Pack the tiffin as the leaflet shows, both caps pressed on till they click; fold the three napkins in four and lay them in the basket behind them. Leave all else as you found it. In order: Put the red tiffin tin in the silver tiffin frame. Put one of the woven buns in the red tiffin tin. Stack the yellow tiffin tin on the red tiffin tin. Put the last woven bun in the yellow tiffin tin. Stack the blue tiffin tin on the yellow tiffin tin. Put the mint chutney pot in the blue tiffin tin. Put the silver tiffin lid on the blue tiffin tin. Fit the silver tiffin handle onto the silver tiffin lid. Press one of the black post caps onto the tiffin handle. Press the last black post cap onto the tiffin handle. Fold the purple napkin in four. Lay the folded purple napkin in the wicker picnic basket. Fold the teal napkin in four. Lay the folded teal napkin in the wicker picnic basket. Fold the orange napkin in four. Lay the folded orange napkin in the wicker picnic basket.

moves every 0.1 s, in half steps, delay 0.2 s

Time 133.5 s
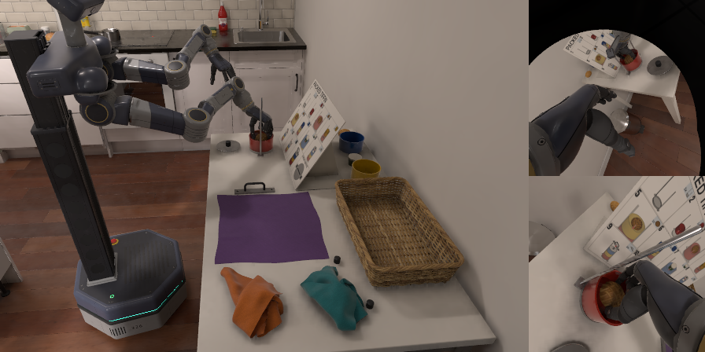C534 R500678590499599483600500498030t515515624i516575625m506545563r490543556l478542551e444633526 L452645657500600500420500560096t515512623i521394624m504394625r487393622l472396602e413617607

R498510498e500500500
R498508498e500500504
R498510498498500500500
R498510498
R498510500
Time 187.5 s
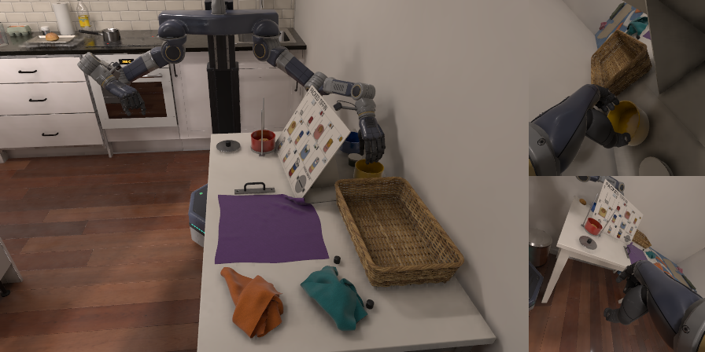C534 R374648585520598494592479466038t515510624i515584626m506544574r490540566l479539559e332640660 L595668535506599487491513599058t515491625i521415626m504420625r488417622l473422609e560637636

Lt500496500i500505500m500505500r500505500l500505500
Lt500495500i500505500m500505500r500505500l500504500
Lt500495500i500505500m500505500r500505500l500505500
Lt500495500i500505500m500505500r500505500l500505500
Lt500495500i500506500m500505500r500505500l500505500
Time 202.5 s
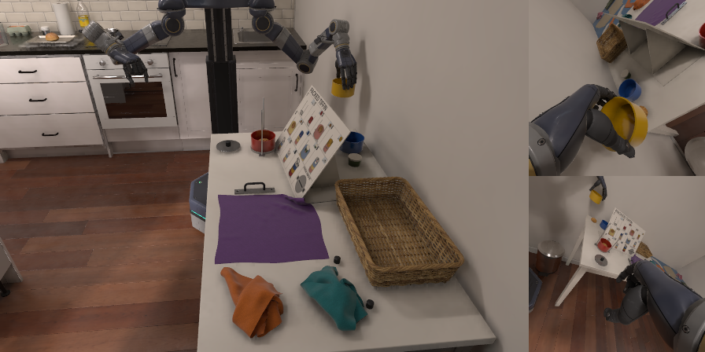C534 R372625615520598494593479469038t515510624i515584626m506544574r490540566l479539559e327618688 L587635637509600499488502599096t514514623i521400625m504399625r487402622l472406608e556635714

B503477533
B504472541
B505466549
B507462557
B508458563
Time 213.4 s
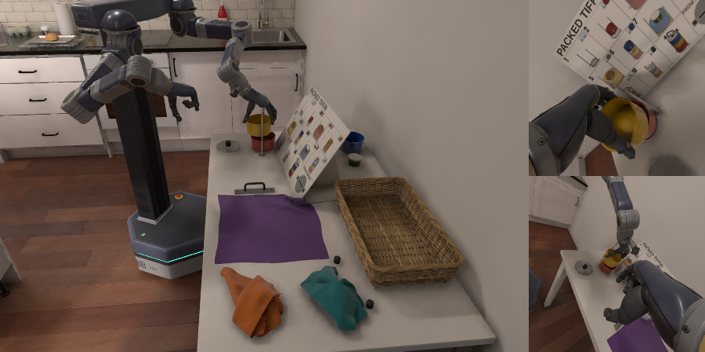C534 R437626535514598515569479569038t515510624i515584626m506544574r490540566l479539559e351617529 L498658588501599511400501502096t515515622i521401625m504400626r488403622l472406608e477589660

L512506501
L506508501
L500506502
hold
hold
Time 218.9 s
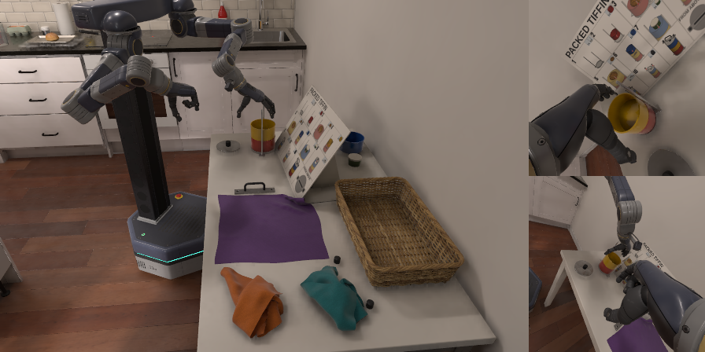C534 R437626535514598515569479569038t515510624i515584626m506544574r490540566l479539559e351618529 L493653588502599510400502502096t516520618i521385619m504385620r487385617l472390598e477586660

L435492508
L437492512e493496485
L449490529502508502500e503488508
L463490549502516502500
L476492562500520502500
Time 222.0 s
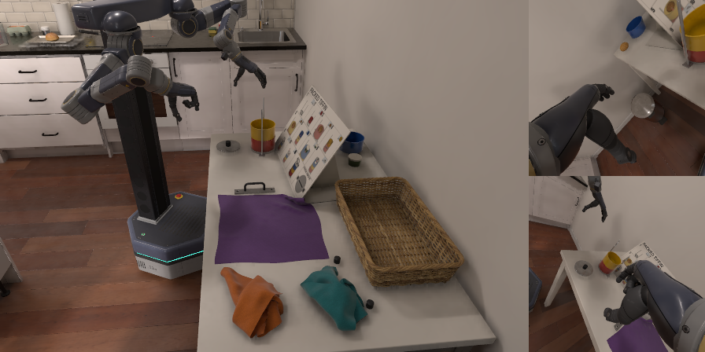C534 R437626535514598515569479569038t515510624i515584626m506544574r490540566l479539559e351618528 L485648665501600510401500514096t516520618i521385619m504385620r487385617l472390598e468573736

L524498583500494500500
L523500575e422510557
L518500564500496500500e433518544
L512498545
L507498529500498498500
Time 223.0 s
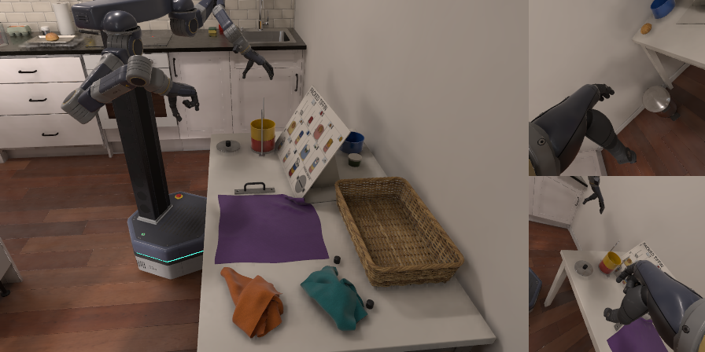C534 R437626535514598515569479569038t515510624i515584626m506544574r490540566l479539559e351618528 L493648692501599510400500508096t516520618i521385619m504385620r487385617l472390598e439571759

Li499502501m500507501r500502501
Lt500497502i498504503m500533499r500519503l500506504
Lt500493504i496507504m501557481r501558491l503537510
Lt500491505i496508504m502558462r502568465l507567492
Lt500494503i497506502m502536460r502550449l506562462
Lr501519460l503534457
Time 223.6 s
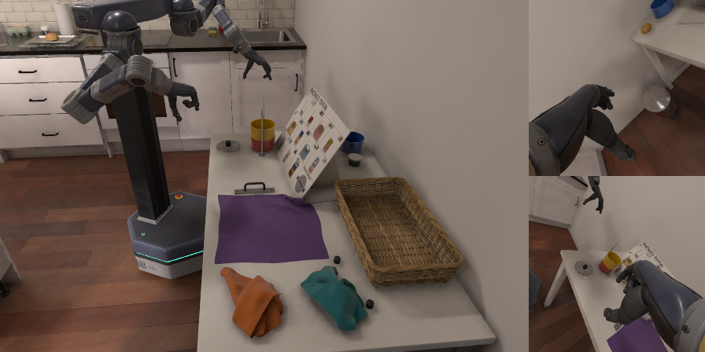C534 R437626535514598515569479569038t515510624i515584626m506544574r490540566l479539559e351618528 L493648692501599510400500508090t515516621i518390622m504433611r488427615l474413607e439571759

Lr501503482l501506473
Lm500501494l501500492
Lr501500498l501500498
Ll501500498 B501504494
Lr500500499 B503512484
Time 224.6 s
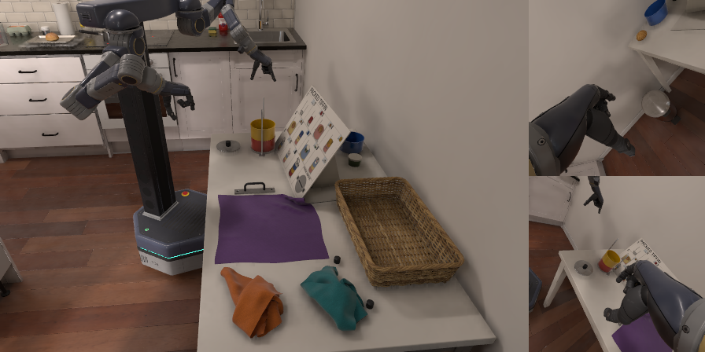C534 R432626538516598514575479562038t515510624i515584626m506544574r490540566l479539559e347618537 L503648688502599510402500518070t515512623i516398625m506456574r490460566l479462561e452571760

B517552430
B518555426
B518556423
B518557422
B518556424
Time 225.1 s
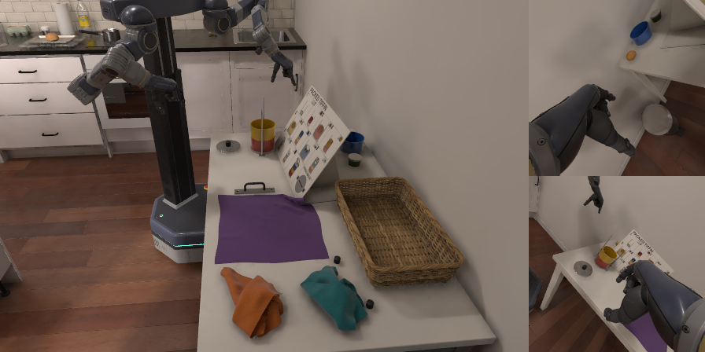C534 R421626548519598509589479541038t515510624i515584626m506544574r490540566l479539559e339618568 L528648675504599509410500543070t515512623i516398625m506456574r490460566l478461560e496571758

B518554427
B517551432
B515546438
B512540446
B510533454
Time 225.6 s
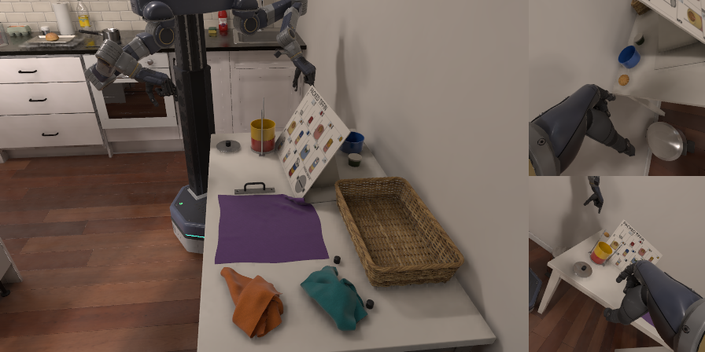C534 R412626562520598504597479515038t515510624i515584626m506544574r490540566l479539559e338618604 L550648655506600508425500566070t515512623i516398625m506456574r490460566l478461560e543571743

B507526464
B505518476
B502510488
hold
hold
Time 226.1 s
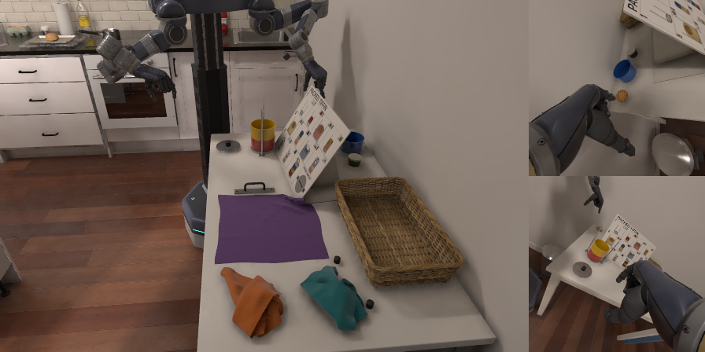C534 R409626569521598501598479501038t515510624i515584626m506544574r490540566l479539559e342618624 L559648642507600507435500576070t515512623i516398625m506456574r490460566l478461560e566571728

hold
hold
hold
hold
hold
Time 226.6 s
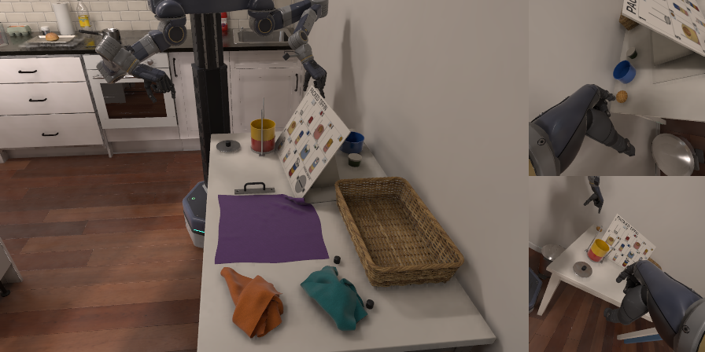C534 R409626569521598501598479501038t515510624i515584626m506544574r490540566l479539559e343618625 L558648642508599507435500576070t515512623i516398625m506456574r490460566l478461560e567571728

hold
hold
L504502499
L511504494t500499500i500498499
L518508488502498499500
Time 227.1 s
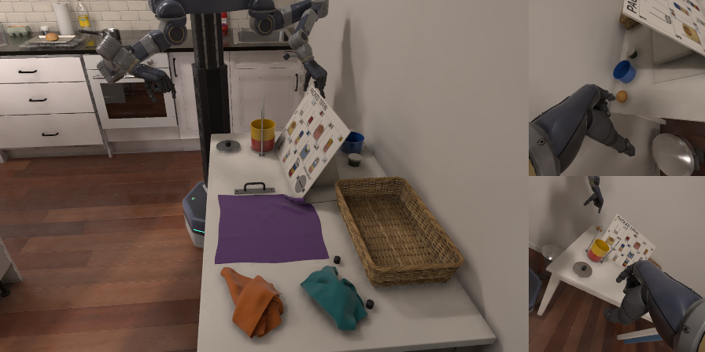C534 R409626569521598501598479501038t515510624i515584626m506544574r490540566l479539559e343618625 L558648642508599507435500576070t515512623i516398625m506456574r490460566l478461560e567571728

L526512481t500498501i500499500
L534516475503498497500
L538518474502496496500t500498501i500499500
L540518473e510510471
L540518473500496497500t500497500
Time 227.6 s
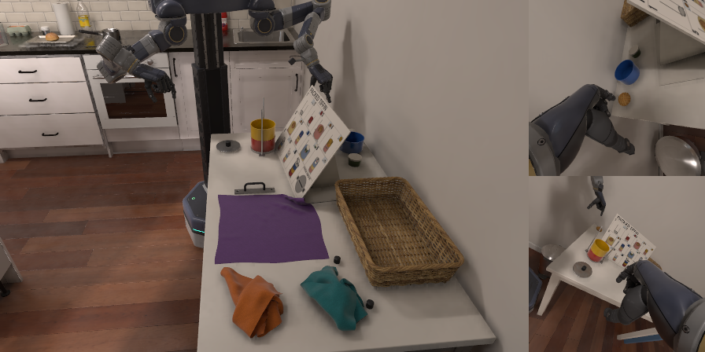C534 R409626569521598501598479501038t515510624i515584626m506544574r490540566l479539559e343618625 L565651637509599509433499575068t515510624i516398625m506456574r490460566l478461560e569573723

L540518473503496497500t500493501i500505501r500500499l501499499
L540518473503498497500t500497500i500502500r500499500l501499500
L539518471502498496500t500497501i500501500r500500499
L539518471502496496500t500493502i500503501m500500497r500500498l500500498
L538522474t499500500i499496498m500500501r500501500l500501500e506514469
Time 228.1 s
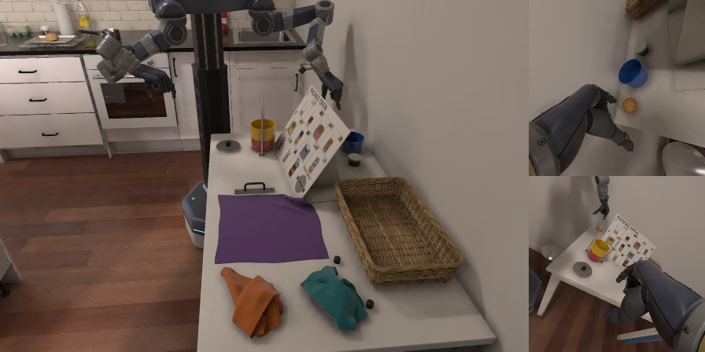C534 R409626569521598501598479501038t515510624i515584626m506544574r490540566l479539559e343618625 L577657629511599511431499573059t515505624i516406627m506456574r490460566l479461559e572577715

L536528478500498497500t500497501i499500500m500500499r500500499l500500499e505516475
L533534484t500490501i500509501m500500498r500499498l500499498e504524476
L531538488t500503499i500498499m500500501r500500501l500500501e503524482
L526536491t500497500i500504500m501500500r500500501l501500500
L522530492t500492500i500509500m500500498r500499498l500500498
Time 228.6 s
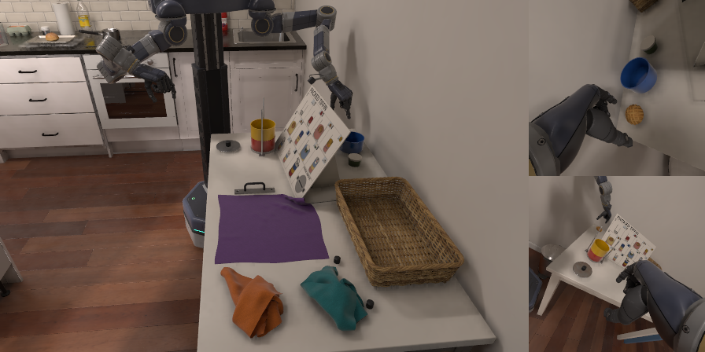C534 R409626569521598501598479501038t515510624i515584626m506544574r490540566l479539559e343618625 L587665622512598513430500571047t515496627i515411628m506456572r490459564l479460557e573582707

L513524497t500504499i500497499m500500501r500500501l500500501
L507514499t500498500i500501500m499500500r499500500l500500501
L504504502t500510498i500488498m500500503r500500502
L501500502r500500501l500500501
hold
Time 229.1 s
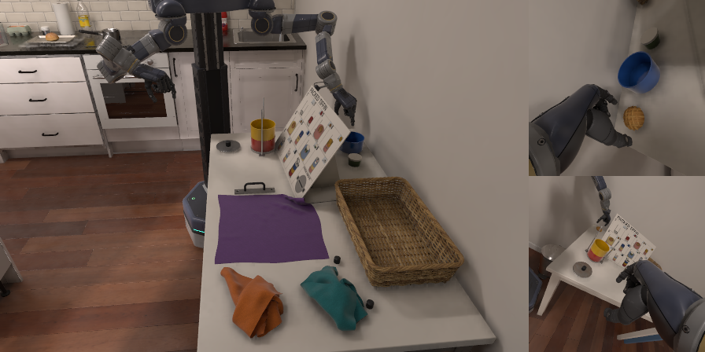C534 R409626569521598501598479501038t515510624i515584626m506544574r490540566l479539559e343618625 L591672620512598512430500571049t515497626i515410627m506456573r490460565l479461559e573587705

hold
hold
L498498501
L497498500
hold
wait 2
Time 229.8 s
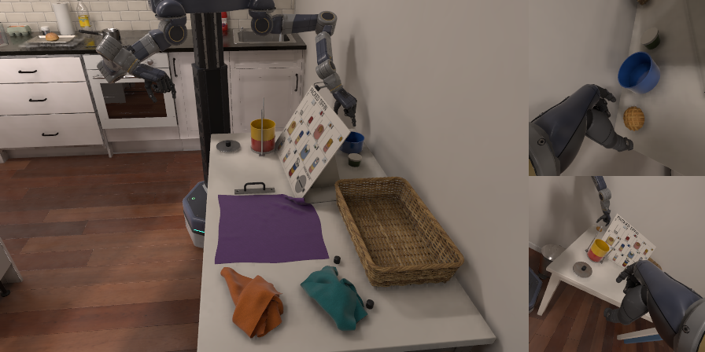C534 R409626569521598501598479501038t515510624i515584626m506544574r490540566l479539559e343618625 L591672620513598512430500571059t515503624i515403625m506456574r490460566l478461560e573587705

L498502501
L501506502t500499500i500502500
L503512500i500501500
L503516500i500501500
L504520499
L507524499i500501500
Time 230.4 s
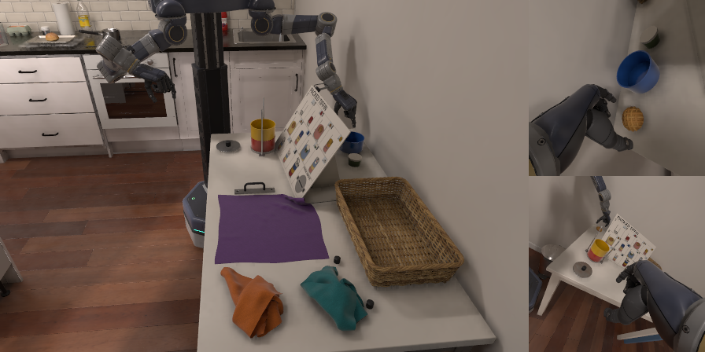C534 R409626569521598501598479501038t515510624i515584626m506544574r490540566l479539559e343618625 L592674620512598512430500571057t515502624i515404625m506456574r490460566l478461560e573589704

L507526499t500495501i500505501m500500499r500500499l500500499
L506524501t500501500i500501500m499500500r500500501l501500500e500512490
L501524502t500500499i500499500m500500501
L500524500t500501499m500500501r500500501
L498524501
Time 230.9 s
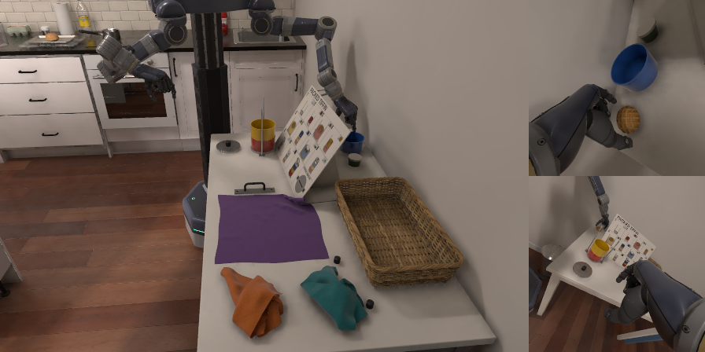C534 R409626569521598501598479501038t515510624i515584626m506544574r490540566l479539559e343618625 L593681619512598512430500571054t515501625i515407626m506456574r490460566l479461559e573593703

L500520503
L500514503
L498508501
hold
hold
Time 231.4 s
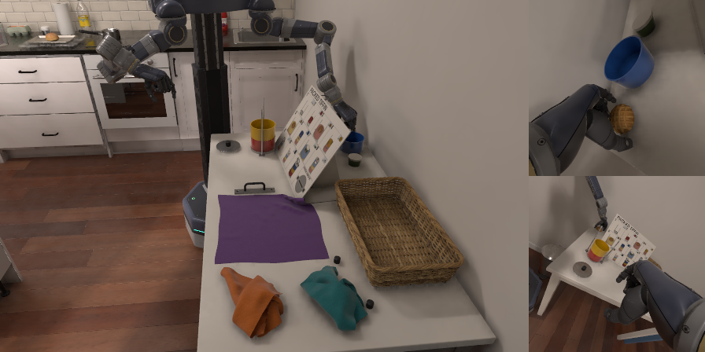C534 R409626569521598501598479501038t515510624i515584626m506544574r490540566l479539559e343618625 L593686619513598512430500571055t515501624i515405626m506456575r490460566l479461560e573597702

hold
Lt500493501i500504500
hold
Lt500494500i500504500
Li500504500
Lt500498500i500504500
Lt500496500i500504500
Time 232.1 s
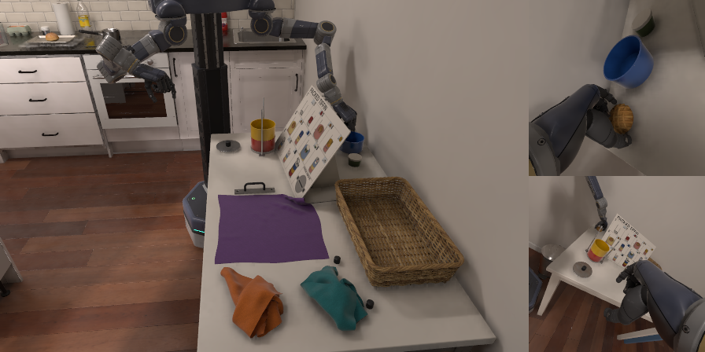C534 R409626569521598501598479501038t515510624i515584626m506544574r490540566l479539559e343618625 L593686619513598512430500571046t515494624i515410626m506456575r490460566l479461560e573598702

Li500504500
Lt500497500i500504500
Lt500497500i500504500
Lt500497500i500504500
Lt500497500i500504500
Lt500497500i500504500
Lt500497500i500500499
Li500503500m500500499r500500499
Lt500494499i500507499m500500497r500500497l500500498
hold
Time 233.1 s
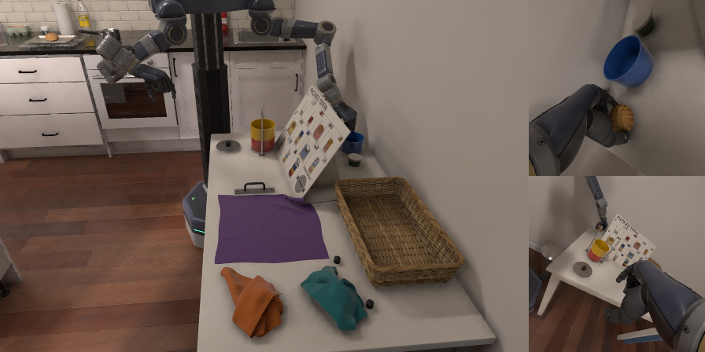C534 R409626569521598501598479501038t515510624i515584626m506544574r490540566l479539559e343618625 L593686619513598512430500571035t515488625i515419625m506456575r490460566l479461560e573598702

Lt500493499i500508499m500500497r500500497l500500497
Lt500492500i501508500m500500497r500500497
Lm500500497r500500497l501500498
Lm500500497r500500497l501499498
hold
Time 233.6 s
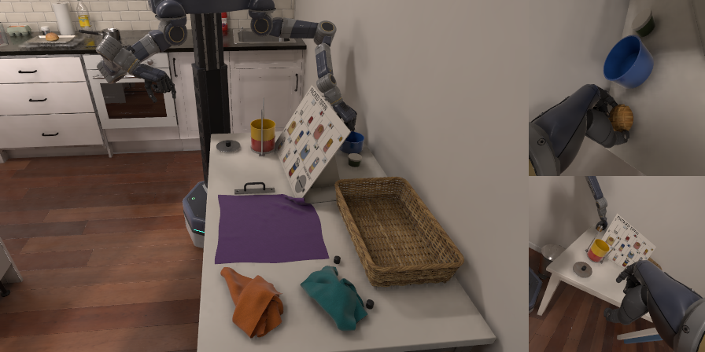C534 R409626569521598501598479501038t515510624i515584626m506544574r490540566l479539559e343618625 L593686619513598512430500571033t515486624i515421625m506456570r490460562l479461556e573598702

L498494501m500500497r500499498l500500498
L498486501
L498472504m500500497r499499498l500499498
L495456507e504466505
L492442506
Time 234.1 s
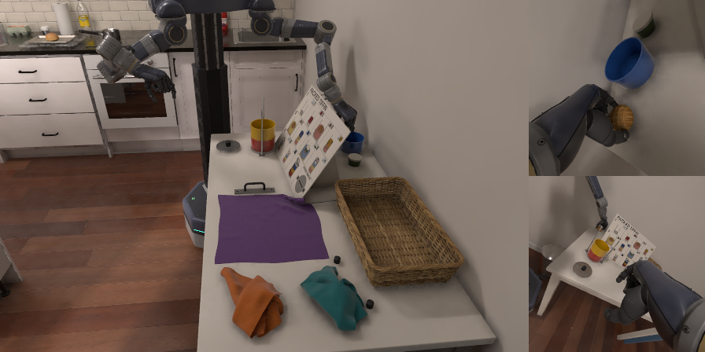C534 R409626569521598501598479501038t515510624i515584626m506544574r490540566l479539559e343618625 L593684619513598512430500571031t515485625i515422626m506456566r491459559l479460553e573597702

L491432508m500499500r500499499
L486426509t501492499i501508499
L478428508501498502500e499452508
L468434508501496502500e498452504
L456440510500496500500e497458503
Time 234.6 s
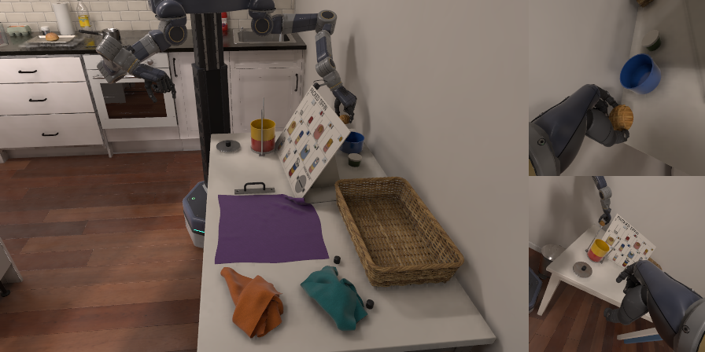C534 R409626569521598501598479501038t515510624i515584626m506544574r490540566l479539559e343618625 L590667621513598512430500571031t515485625i516423626m506455565r490458557l479459552e573586706

L449444510500494500500e497466503
L445450511501494502500e496468495
L442452511501494502500
L441452509500494500500
L441454509500496500500e498488491
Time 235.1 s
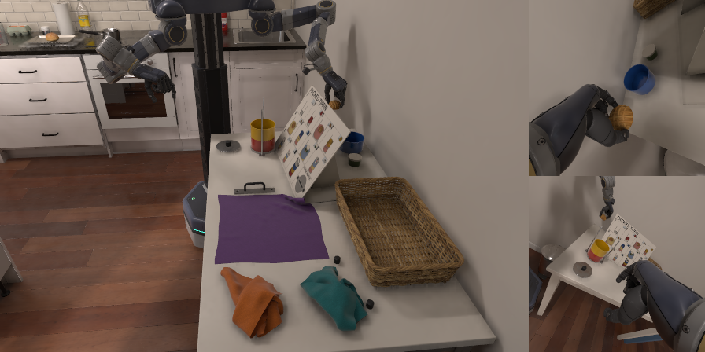C534 R409626569521598501598479501038t515510624i515584626m506544574r490540566l479539559e343618625 L578652623511598513426500567030t515484624i516423625m506455565r490458557l479459552e573575707

L442454508500496500500e502502493
L444454510501494502500e501500486
L442454511501494502500e502506480
L441454509500494500500e502512470
L438456506500494500500e501504460
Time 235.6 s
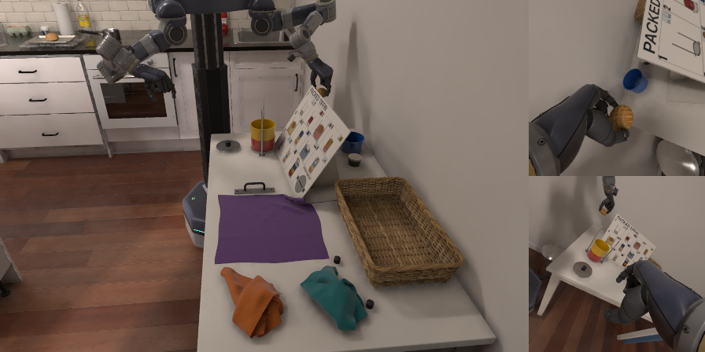C534 R409626569521598501598479501038t515510624i515584626m506544574r490540566l479539559e343618625 L562639626511599513423500564030t515484624i516423625m506455565r490458557l479459552e572572705

L436462500501492502500e499500444
L432472493501490502500
L429482485500488500500
L430488480500486500500e479488404
L430492474500486500500e466466404
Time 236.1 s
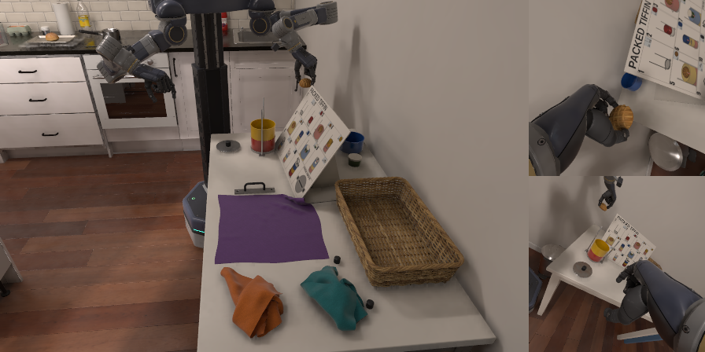C534 R409626569521598501598479501038t515510624i515584626m506544574r490540566l479539559e343618625 L544629625509599514418500557030t515484624i516423625m506455565r490458557l479459552e572573693

L430496474503486500500e457460406
L431496476501484502500e449462412
L432496473500484500500e446468418
L435496468500486500500e443476423
L440498461500488500500e443486430
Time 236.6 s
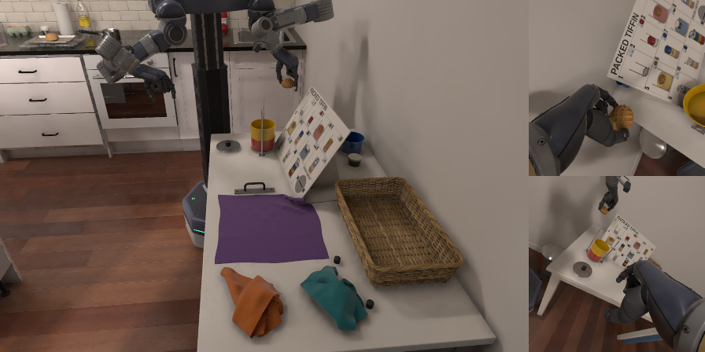C534 R409626569521598501598479501038t515510624i515584626m506544574r490540566l479539559e343618625 L525628618508599515411500545030t515484624i516423625m506455565r490458557l479459552e562565667

L447500453500490500500e441482440
L454502447498492501500e442488447
L462502441498492501500e448504452
L465504438498492501500e452516454
L468502441498492501500e449516456
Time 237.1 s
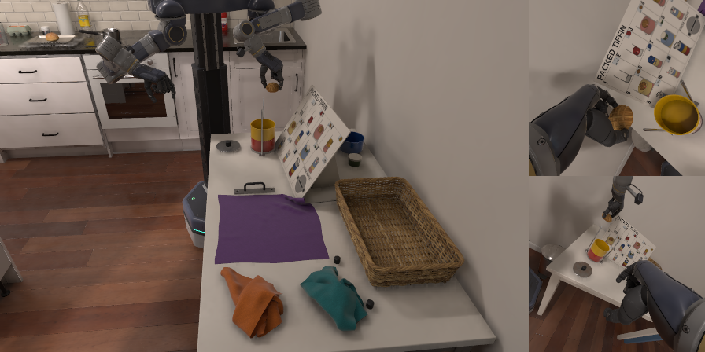C534 R409626569521598501598479501038t515510624i515584626m506544574r490540566l479539559e343618625 L509628605506599516407500536030t515484624i516423625m506455565r490458557l479459552e546560649

L471502449500494500500
L477502462500496500500
L485500476
L494500489
hold
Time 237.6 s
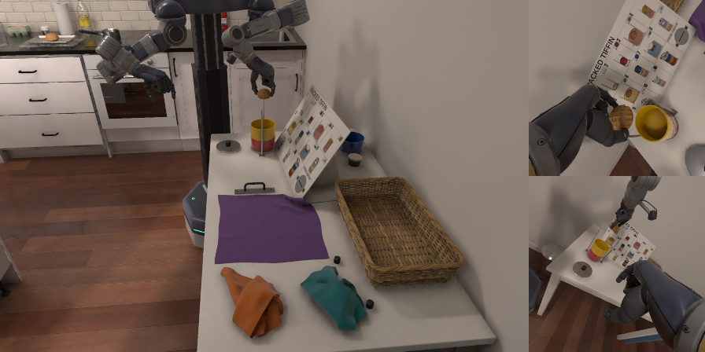C534 R409626569521598501598479501038t515510624i515584626m506544574r490540566l479539559e343618625 L501629590505598517405500530030t515484624i516423625m506455565r490458557l479459552e533564638

hold
hold
L501498502
L501500502
L500506503
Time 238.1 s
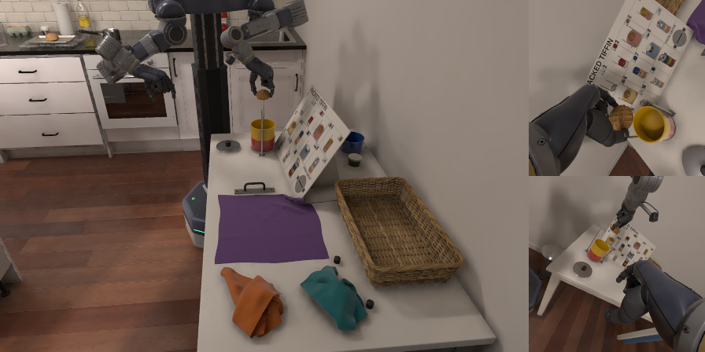C534 R409626569521598501598479501038t515510624i515584626m506544574r490540566l479539559e343618625 L501629589505598517405500530030t515484624i516423625m506455565r490458557l479459552e532565637

L501516504e496500498
L503524503t502493499i500507499e489494496
L503532503e491500495
L501540502498498501500e494512492
L501544504
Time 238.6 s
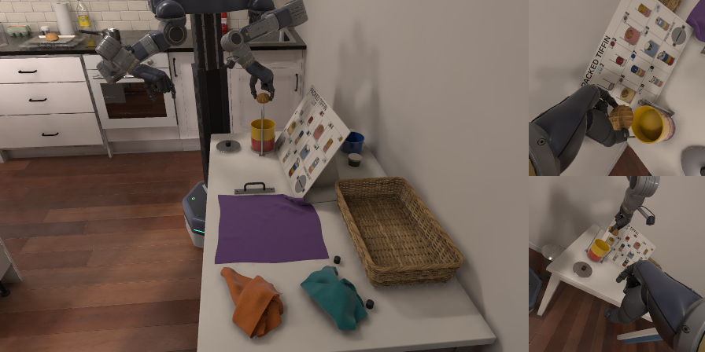C534 R409626569521598501598479501038t515510624i515584626m506544574r490540566l479539559e343618625 L501633589505598517405500530029t516484624i515423625m506455565r490458557l479459552e531564637

L503544503
L503544503t499493499
L501544504
L501544502499500498500
L501544502e491520492
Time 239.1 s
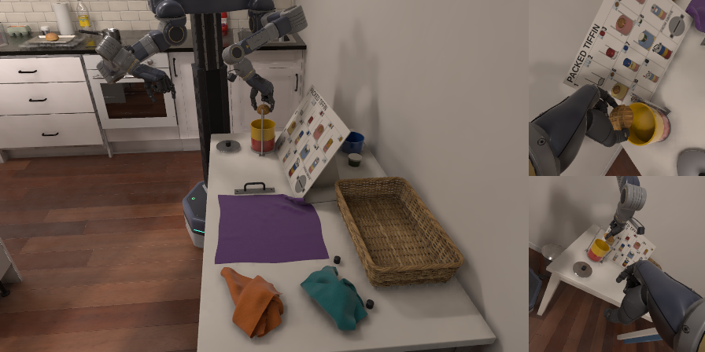C534 R409626569521598501598479501038t515510624i515584626m506544574r490540566l479539559e343618625 L501646589504599517404499529029t517484624i515424625m506455565r490458557l479459552e531570635

L503544503
L501542504
L501540504
L501536502
L501528502
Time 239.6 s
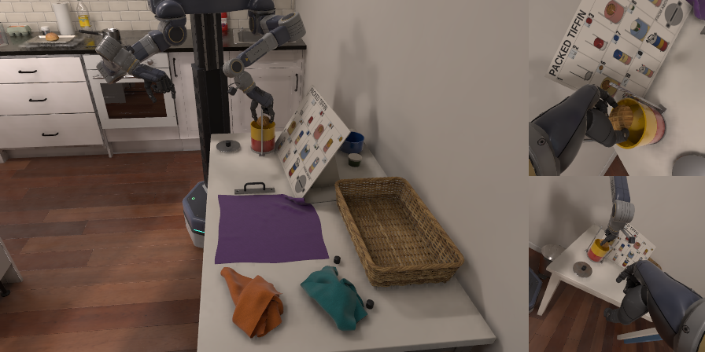C534 R409626569521598501598479501038t515510624i515584626m506544574r490540566l479539559e343618625 L501658589505599516404500529029t516484624i515424625m506455565r490458557l479459552e529577633

L501518504
L501508504
L501502502
L501500502
hold
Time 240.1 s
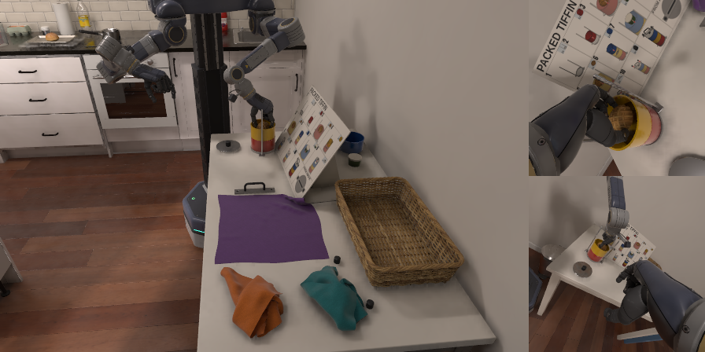C534 R409626569521598501598479501038t515510624i515584626m506544574r490540566l479539559e343618625 L501664589505599516404500529029t516484624i515424625m506455565r490458557l479459552e529581633

hold
hold
hold
L504498505
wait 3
L500500503
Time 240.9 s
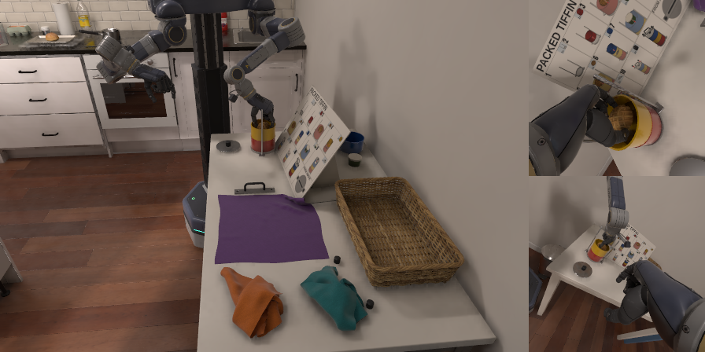C534 R409626569521598501598479501038t515510624i515584626m506544574r490540566l479539559e343618625 L502664589505599516404500529029t516484624i515424625m506455565r490458557l479459552e529581633

hold
L500502503
L501506502
L501508502
L501508504t499493499e496502498
L501508504e492498496
L501508502e496502498
